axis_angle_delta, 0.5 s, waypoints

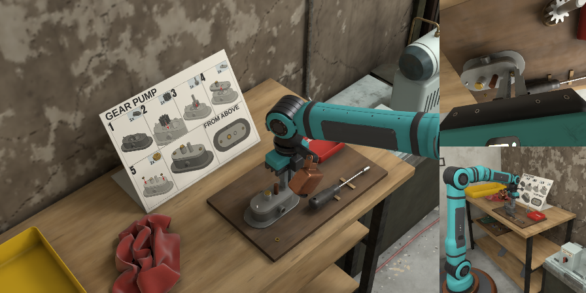R 686 -37 81, 0 0 -100, -34 -94 0, 9. Camera 241 895 1190, 42 -60 -69, -85 -52 -7

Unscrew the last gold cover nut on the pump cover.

position: 0.0 0.0 0.0; rotation: 0.00 0.12 0.99 0.8; gripper: 2.4
